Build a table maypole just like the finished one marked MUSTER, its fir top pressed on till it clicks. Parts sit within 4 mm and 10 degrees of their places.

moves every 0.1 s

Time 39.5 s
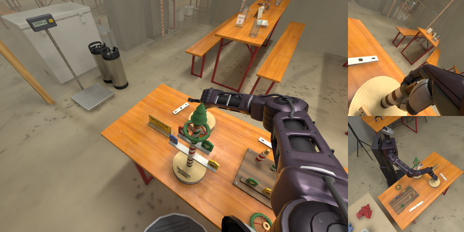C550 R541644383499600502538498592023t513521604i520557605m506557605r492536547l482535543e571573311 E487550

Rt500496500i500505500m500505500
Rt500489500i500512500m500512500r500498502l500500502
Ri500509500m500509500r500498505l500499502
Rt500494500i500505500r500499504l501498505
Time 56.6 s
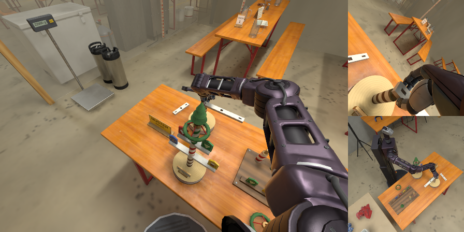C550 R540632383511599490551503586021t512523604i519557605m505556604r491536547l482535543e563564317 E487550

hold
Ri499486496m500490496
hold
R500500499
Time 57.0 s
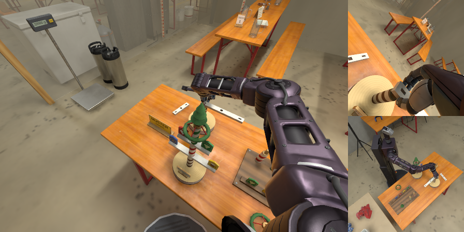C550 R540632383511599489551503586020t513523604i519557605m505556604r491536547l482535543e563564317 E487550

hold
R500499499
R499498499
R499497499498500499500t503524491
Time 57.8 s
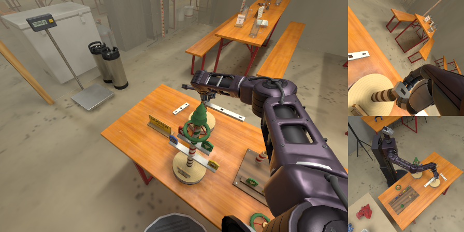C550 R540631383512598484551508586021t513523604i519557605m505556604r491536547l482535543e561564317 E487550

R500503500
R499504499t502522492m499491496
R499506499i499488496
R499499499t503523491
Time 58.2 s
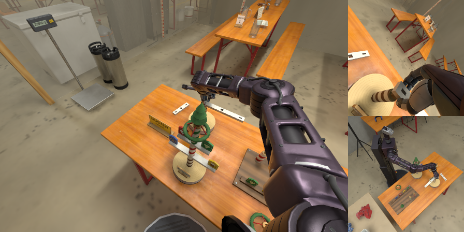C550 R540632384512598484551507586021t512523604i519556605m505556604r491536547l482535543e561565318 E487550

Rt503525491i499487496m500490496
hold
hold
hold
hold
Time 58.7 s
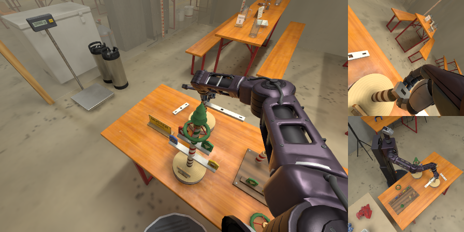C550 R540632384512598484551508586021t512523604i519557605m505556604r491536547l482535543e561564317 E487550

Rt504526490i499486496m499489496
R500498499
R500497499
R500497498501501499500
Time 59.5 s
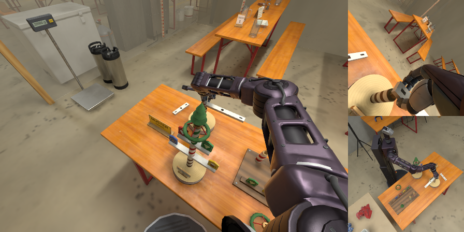C550 R541632383512598487552504585021t512523604i520557605m505556604r491536547l482535543e562564317 E487550

R499505499m500491496
R499499499m499490496
Rt504524491
hold
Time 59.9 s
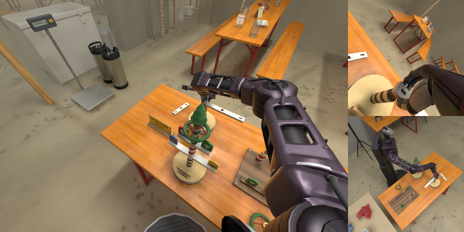C550 R541632383512598487552505585021t512523604i520557605m505556604r491536547l482535543e562564317 E487550

hold
hold
hold
R507489496t504525490i498487496m500489496e509489498
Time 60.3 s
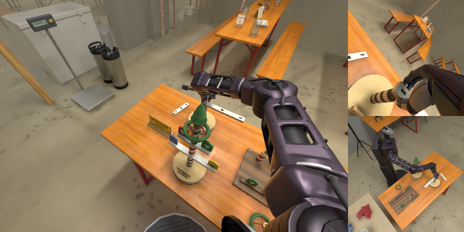C550 R541632383513598487552505585021t512523604i520557605m505556604r491536547l482535543e562564317 E487550

R516481494t504526490i498486496
R530491490t504527489
R541512487
R547528485t503526490
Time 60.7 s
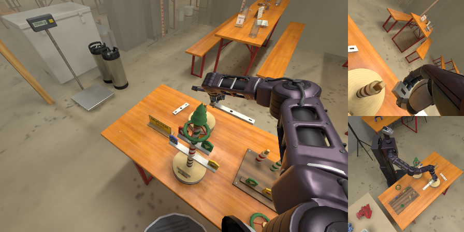C550 R553632380512598487552505585020t513524604i519557605m505556605r491536547l482535543e571562314 E487550

R547534486
R545537486t503524491
R542538487
R541540487t503523492i499487496m500490496
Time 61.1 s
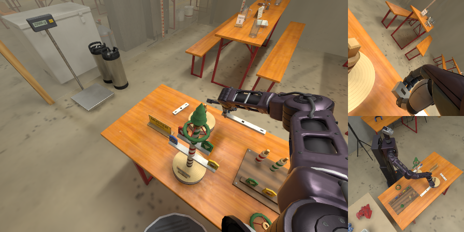C550 R570647375512598487552505585020t513523604i519557605m505556605r491536547l482535543e579568307 E487550

R539542487500501500500e505517493
R535546488t502522492
R528545491i498488496m499491496
R518541494500500499500t502521493
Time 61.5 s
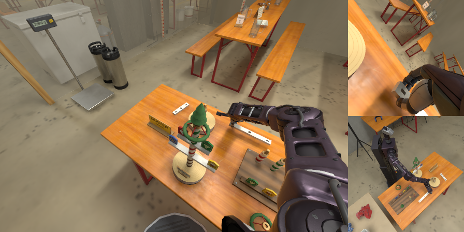C550 R584664371512598486552505585021t512523604i520557605m506556605r491536547l482535543e579576305 E487550

R508532497t503521493i498489497
R501519498t503522492i499488497m499490496
Rt503523491
hold
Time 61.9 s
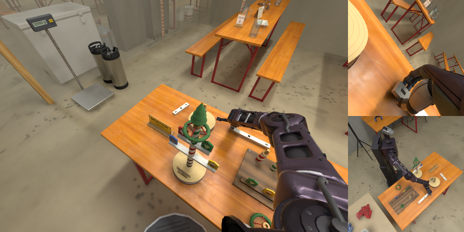C550 R585671370513598486552505585021t512523604i520557605m505556604r491536547l482535543e575583305 E487550

hold
R500500500
R499502500
R499504500500499500500
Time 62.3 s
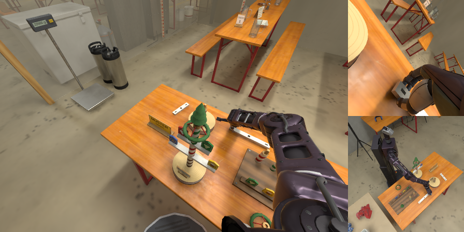C550 R585672370513598486552505585021t512524604i520557605m505556605r491536547l482535543e575583305 E487550

R499504499
R500504500
R499504500
R499499499
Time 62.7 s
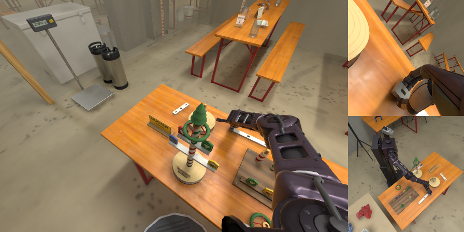C550 R585673371513598487552505585021t512523604i520556605m505556604r491536547l482535543e573585306 E487550

hold
hold
hold
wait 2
R499499499t503518494i498490497m500492497
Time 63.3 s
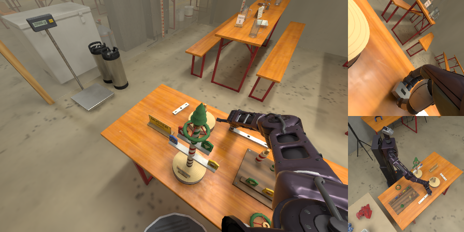C550 R585673371513598487552505585021t512523604i520557605m505556605r491536547l482535543e574584305 E487550

Rt501506499i499497499m500497499
Rt500499500i500501500m500501500
Rt500497500i501503500m500503500
Rt500496500i501505500m500505500
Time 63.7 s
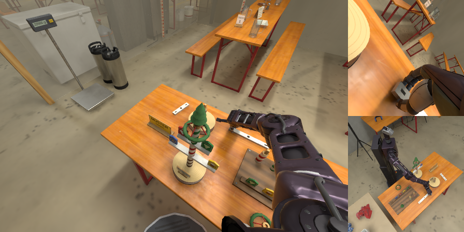C550 R585673371513598486552505585025t512521604i520558605m505558605r491536547l482535543e574584305 E487550

Rt500490500i500510500m500510500r500498502l500500502
Ri500511500m500507500r500499502l500499503
Rt501494500i499509500r500498505l500500504
Ri500506500r500499503l500499504
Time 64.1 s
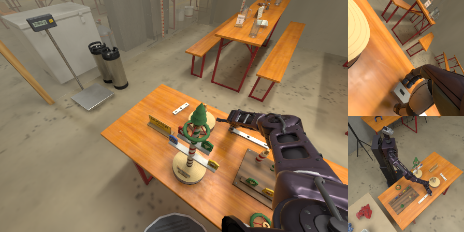C550 R585673371513598486552505585043t512512604i520569605m505566605r491535550l482534546e574584305 E487550

hold
Rr500500502
Ri500501500l500500501
R499497499m500502500
R499489499i500499500r500500502l501500501
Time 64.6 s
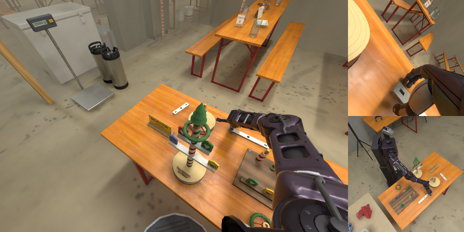C550 R585672371513598486552505585045t513511604i520571605m505567605r492534553l481533549e574584305 E487550

R502479497501501501500i500498500
R515472489504502503500i500497500
R530469479506503506500r500500501l500499501
R542474470508504508500i500498500
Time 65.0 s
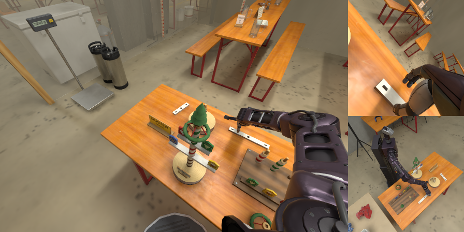C550 R592662366508599492554503584044t513511604i520568605m505568605r492534555l482533550e586576300 E487550

R543482469508504508500
R532499476506503506500
R518512486504502504500
R507513494
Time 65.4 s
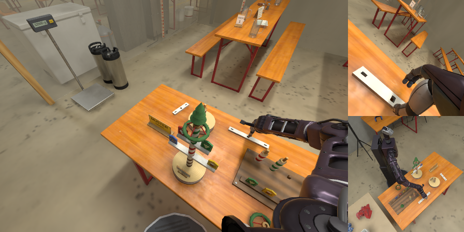C550 R603663358500600499557501582044t513511604i520568605m505568605r492534555l482532550e596572290 E487550

hold
hold
hold
hold
R498513500
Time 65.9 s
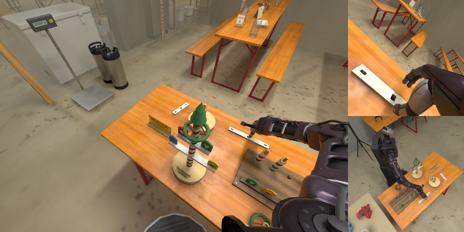C550 R603663358500600500557501582044t513511604i520568605m505568605r492534555l482532550e596573289 E487550

R498525500
R498528499
R499520499501500499500e488514507
R499511499
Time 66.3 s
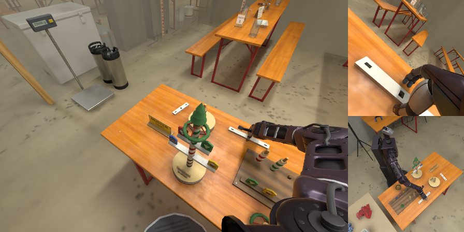C550 R603673358500600500557500582044t513511604i520568605m505568605r492534555l482532550e592580292 E487550

hold
hold
Rt500506500i500494500m500495500
Rt500512500i500488500m500489500
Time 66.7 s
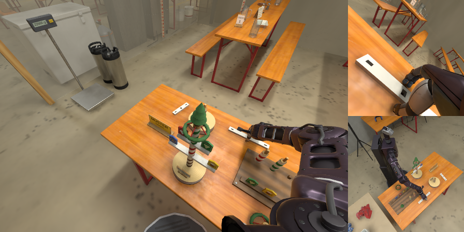C550 R603674358500600500557500582042t513512604i520566605m505567605r492534555l482532550e591580293 E487550

Ri500488500m500489500
Rt500505500i500498500m500498500
Rt501516496i499493498m500494498r500500498l501501498
Rt503527490i498488496m500489496l501500498
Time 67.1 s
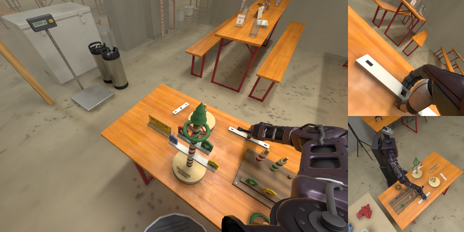C550 R603674358500600500557500582023t513522604i520558605m505559604r492534555l482533550e591580293 E487550

Rt503528488i498485495m500487495r500500497l501500498
Rt503528488i498483495m499485495l500500498
Rr500500498
Rm499485494r500500498l501500498
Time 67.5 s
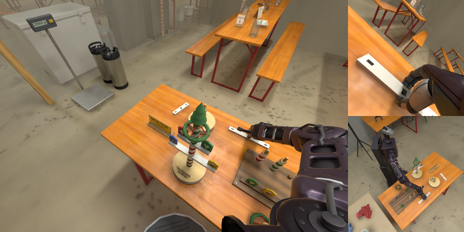C550 R603674358500600500557500582020t513524604i519557605m505557605r492534552l482533547e591580293 E487550

Rm500486494r500500498
Rt503526489i499485495m500487495r500500498l500500498
R499497499t502523491i499486496m500489496r500500498l500500498
R499494499t502522492i499487496r500500498
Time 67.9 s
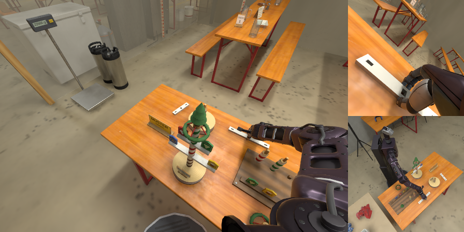C550 R603673358501600500557500582020t513524604i520557605m505557605r492533550l482533545e591580292 E487550

R499488499500499501500t502520492i499488496m500490496r500501498l500501498
R499482499t502519493
R500482499i498489497m500491497
R499489499t502521493i498489497m499490497r500501499l500501499
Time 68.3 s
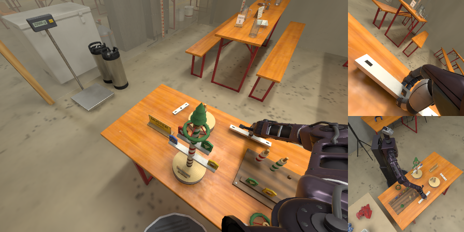C550 R603668358500600500556500583021t513523604i520556605m506557605r492534548l482534543e594576291 E487550

Rt502524491i498488496m499489496
hold
Rr499501499
hold
hold
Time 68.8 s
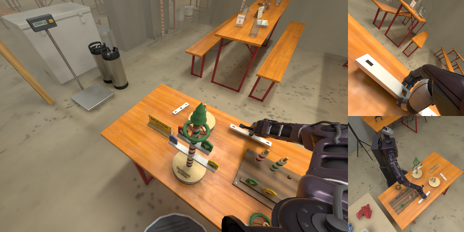C550 R603667358499600500556500583020t512523604i520556605m505557605r491536547l482535543e595575291 E487550

R493487505
R485475512500501499500
R475466522
R468466527
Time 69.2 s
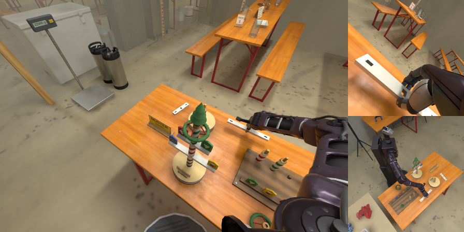C550 R597658364500600500557500582020t512523604i520556605m505557605r491536547l482535543e595572292 E487550

R464467531
R463467531
R461468529499501499500e481490521
R459467525e480489522
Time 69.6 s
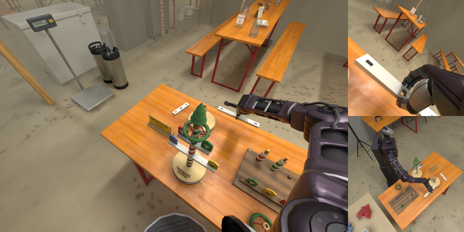C550 R583646375501600499558500582020t512523604i520556605m505557605r491536547l482535543e589569299 E487550

R457467521e481488520
R455466517
R454466513
R452466509
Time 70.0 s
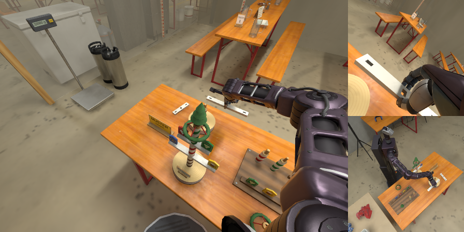C550 R566633382501600499558500581020t512523604i520556605m505557605r491536547l482535543e582564306 E487550

R452468505500501499500t504523491m500489495
R450471503
R449481501e474493516
R453494501e472498515
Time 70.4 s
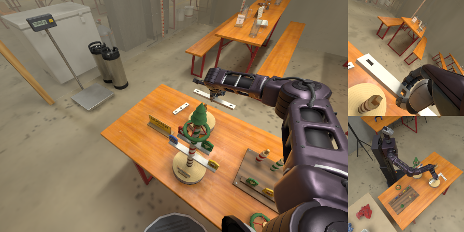C550 R547624384502600499559499581020t514523604i520556605m506556604r491536547l482535543e574561312 E487550

R467510500t502524491i498487496m499489495e477504511
R485519499
R496517498
hold
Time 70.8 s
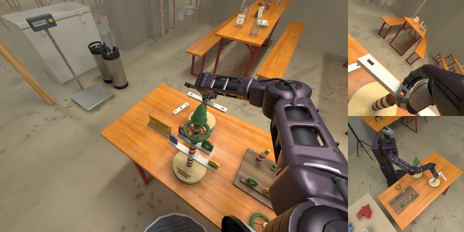C550 R541629384502600499559500581020t514523604i519556605m505556604r491536547l482535543e568563315 E487550

hold
Rt502525490i499487496
hold
R500500499t501525490
R500501498501498501500
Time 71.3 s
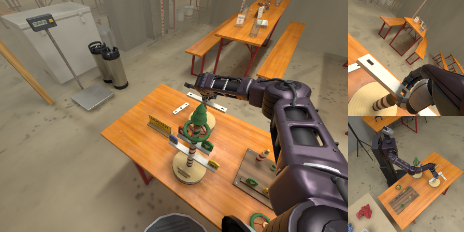C550 R540629384502600499559500581020t514523604i520556605m505556604r491536547l482535543e567563315 E487550

R501501498501496502500
R501501497501496503500
R501502498501497502500
R499504498
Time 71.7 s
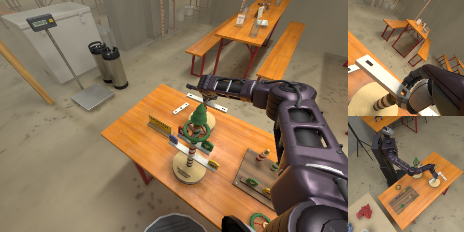C550 R541630383499600500555500584020t513523604i520556605m505556604r491536547l482535543e570564314 E487550

R499505499
R499505499
R499505499
R499505499
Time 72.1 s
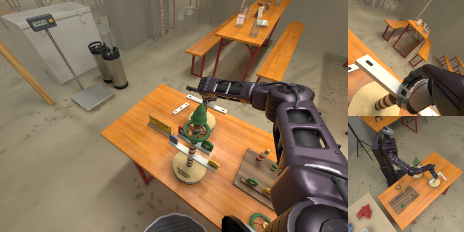C550 R541633383499600501554500584020t513523604i520556605m505556604r491536547l482535543e570565314 E487550

R499505499
R500505499
R500505499
R500505499
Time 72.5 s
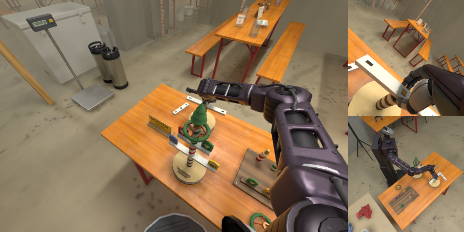C550 R541635383499600501554500584020t513523604i520556605m505556604r491536547l482535543e569566314 E487550

R499505499
R499505499
R499505498
R500505498
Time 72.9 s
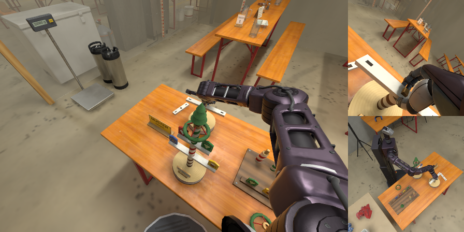C550 R541638383499600501554500584020t513523604i520556605m505556604r491536547l482535543e568568314 E487550

R500504499
hold
hold
hold
Rt501513496i499493498m500494498
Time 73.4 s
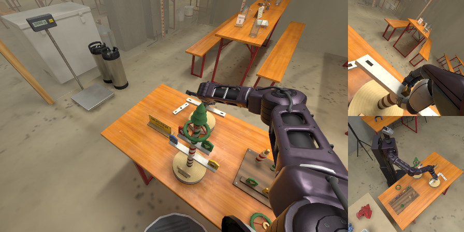C550 R541639383499600501554500584020t513523604i520556605m505556604r491536547l482535543e568569314 E487550

Rt499500500i500499500m500499500
Rt500498500i500502500m500502500
Rt500497500i500505500m500504500
Rt500491500i500510500m500510500r500500501l500500501
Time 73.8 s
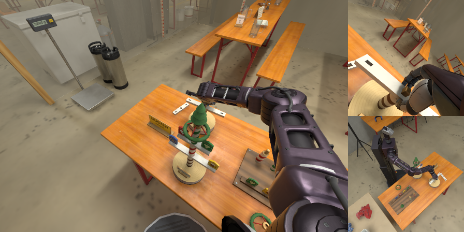C550 R541639383499600501554500584027t513520604i520560605m505560604r491536547l482535543e568568314 E487550

R499499499t500490500i500509500m500510501r500498505l500499504
Rt500493500i500505500m500505501r500499504
Rr501498504
Rr500500504l501499503
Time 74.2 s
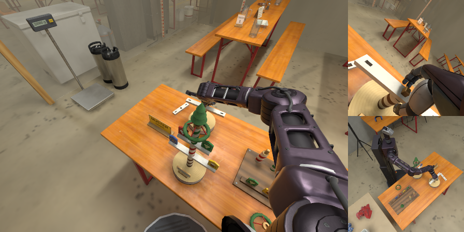C550 R541639383499600501554500584042t512512604i520567605m505567605r492534552l481534546e568569314 E487550

Rr500500504
R499494499m500501500l501499502
R499485499l500500501
R500472495500495500500r500500501l500500501
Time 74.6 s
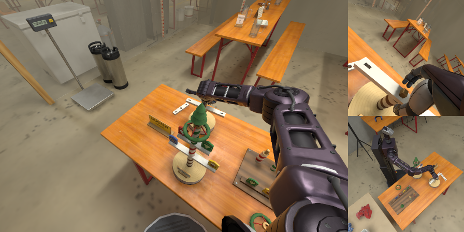C550 R541635383499600501554500584043t512512604i520567605m505567605r491534555l482533549e569567314 E487550

R501461488500489500500l500500501
R502454480500483500500e534472485
R502451474500481500500
R502460474500482500500
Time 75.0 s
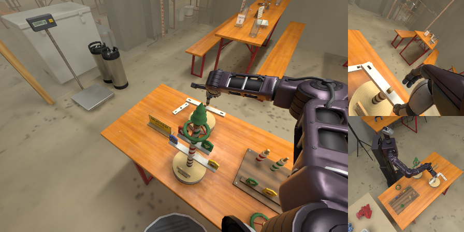C550 R542618376499600501535499594043t512512604i520567605m505567605r492534555l482533550e580558309 E487550

R501472477500485500500
R501486484499490499500
R500494491
R499498497499498500500
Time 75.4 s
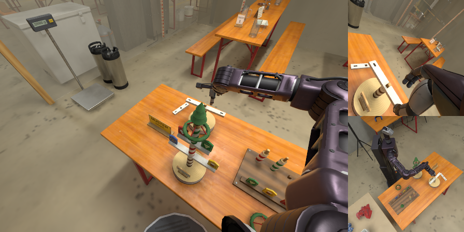C550 R542613371500600501523499597043t512512604i520567605m505567605r492534556l482533550e587555303 E487550

hold
hold
B500500499
B500500492
